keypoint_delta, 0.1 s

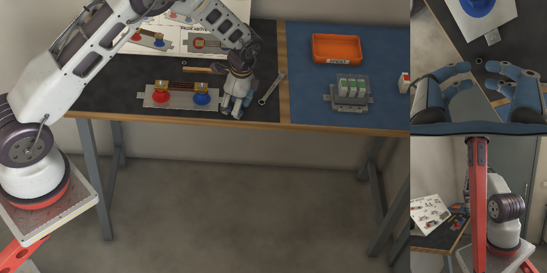R 127 1218 1067, 0 100 0, 47 0 89, 22, tips 18 -19 131, 18 19 131, -18 19 131, -18 -19 131. Base. Camera 2095, 2 78 62, 100 -3 0

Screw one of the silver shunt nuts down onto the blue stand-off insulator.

R501502502502500494498500505i500500500m500500500r500500500 B500500500
